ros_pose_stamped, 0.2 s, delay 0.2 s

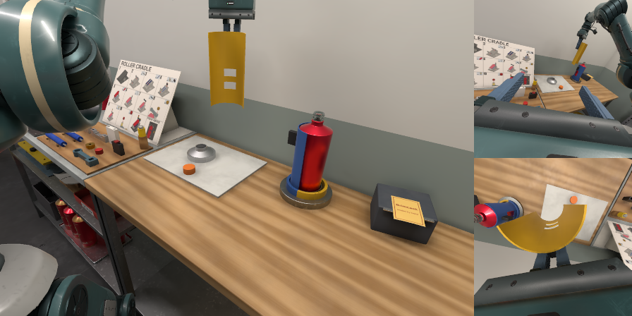R 344 -531 377, -2 1 -100, 40 92 0, 12. L 426 113 326, 18 -98 -7, -98 -18 9, 110. Base. Camera -398 -381 461, 86 -20 -48, -21 -98 2
right_pose: {position: {x: 0.3435, y: -0.5306, z: 0.3775}, orientation: {x: -0.202, y: -0.979, z: -0.002, w: 0.012}}
right_gripper: {position: 0.0117}
left_pose: {position: {x: 0.4256, y: 0.1133, z: 0.3262}, orientation: {x: 0.581, y: -0.444, z: 0.503, w: 0.460}}
left_gripper: {position: 0.1100}
base: {forward: 0.0000, left: 0.0000, turn_left: 0.000}

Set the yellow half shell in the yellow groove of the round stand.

right_pose: {position: {x: 0.2773, y: -0.5743, z: 0.3866}, orientation: {x: -0.352, y: -0.936, z: -0.002, w: 0.012}}
right_gripper: {position: 0.0000}
left_pose: {position: {x: 0.4255, y: 0.1134, z: 0.3258}, orientation: {x: 0.581, y: -0.444, z: 0.503, w: 0.460}}
base: {forward: 0.0000, left: 0.0001, turn_left: 0.000}
